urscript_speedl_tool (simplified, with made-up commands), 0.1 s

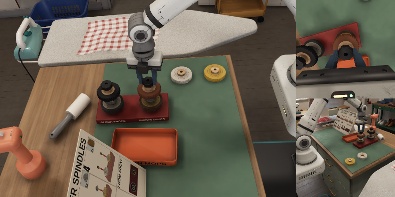R -78 727 700, -1 100 1, 98 1 -18, 38. Base. Camera 903, -8 76 65, 99 10 0

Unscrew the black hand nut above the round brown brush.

speedl(in_tool([-0.005, 0.007, -0.004, 0.00, 0.00, 0.00]), a=5)
rq_move(255)
set_base([0.000, 0.000, 0.00])
